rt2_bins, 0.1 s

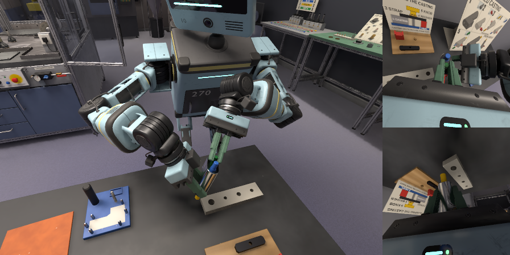R 613 -185 125, 27 51 -82, -94 31 -12, 31. L 590 -144 209, 66 -47 -59, -36 -88 29, 10. Base. Camera 895 -279 564, -77 17 -62, 22 98 0

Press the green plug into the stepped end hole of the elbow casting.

0 128 128 128 128 128 128 255 128 128 128 129 128 128 186 128 128 128
